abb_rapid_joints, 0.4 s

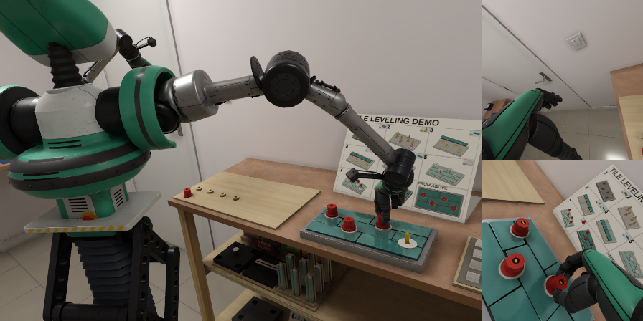R joints 25 104 -100 63 34 45 65, 149 -735 912, 0 0 -100, 100 -4 0, 20, tips 15 30 124, 24 66 125, 6 64 124, -10 41 64, -21 39 58. L joints 85 19 -49 87 47 -107 47, 548 60 1295, 0 0 -100, -100 0 0, 96, tips 15 12 123, 21 -106 124, 4 -106 125, -13 -107 122, -28 -104 102. Torso joints 375. Base. Camera -705 -555 1412, 92 21 -33, 18 -97 -13
T_ROB_R: MoveAbsJ [24.6,103.7,-99.6,63.5,33.8,44.7,64.6], vmax, fine, tool0;
T_ROB_R: g_MoveTo 20.2;
T_ROB_R: Set_thumb [14.5,29.5,123.6];
T_ROB_R: Set_index [23.8,65.9,125.0];
T_ROB_R: Set_middle [6.3,63.5,124.1];
T_ROB_R: Set_ring [-9.6,40.5,64.1];
T_ROB_R: Set_little [-21.0,39.4,57.9];
T_ROB_L: MoveAbsJ [85.3,18.8,-48.9,87.3,46.7,-106.5,46.7], vmax, fine, tool0;
T_ROB_L: g_MoveTo 96.0;
T_ROB_L: Set_thumb [15.1,12.0,123.1];
T_ROB_L: Set_index [21.1,-105.7,124.2];
T_ROB_L: Set_middle [4.0,-106.2,125.3];
T_ROB_L: Set_ring [-12.5,-106.9,121.5];
T_ROB_L: Set_little [-28.1,-104.4,102.2];
Set_torso [374.9];
Set_base [0.0,0.0,0.0];

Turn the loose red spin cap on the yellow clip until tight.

T_ROB_R: MoveAbsJ [31.7,111.9,-101.4,82.3,52.8,16.5,66.7], vmax, fine, tool0;
T_ROB_R: g_MoveTo 4.0;
T_ROB_R: Set_thumb [17.5,49.5,117.6];
T_ROB_R: Set_index [22.5,54.8,122.0];
T_ROB_R: Set_middle [5.4,57.3,121.7];
T_ROB_R: Set_ring [-9.6,40.4,60.2];
T_ROB_R: Set_little [-20.8,39.3,54.9];
Set_base [0.2,0.0,0.0];
